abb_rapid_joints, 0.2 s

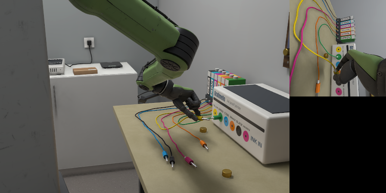R joints -21 55 86 -86 58, 219 -647 87, -61 -37 -70, 48 -88 4, 3, tips 15 34 124, 16 61 125, 7 44 66, -10 42 58. Torso joints 825. Base. Camera -643 -54 461, 87 -40 -28, -42 -91 -1
MoveAbsJ [-21.1,55.2,86.1,-86.0,57.7], vmax, fine, tool0;
g_MoveTo 3.4;
Set_thumb [14.6,33.9,124.3];
Set_index [15.9,60.8,125.5];
Set_middle [6.7,43.8,65.8];
Set_ring [-10.0,41.6,58.1];
Set_torso [825.5];
Set_base [0.0,0.0,0.0];

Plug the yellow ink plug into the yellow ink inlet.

MoveAbsJ [-23.9,58.2,86.4,-77.0,54.6], vmax, fine, tool0;
g_MoveTo 0.0;
Set_thumb [15.7,40.2,122.4];
Set_index [16.5,55.0,123.6];
Set_middle [6.7,43.7,65.7];
Set_ring [-10.0,40.9,58.4];
Set_base [-0.1,0.0,0.0];
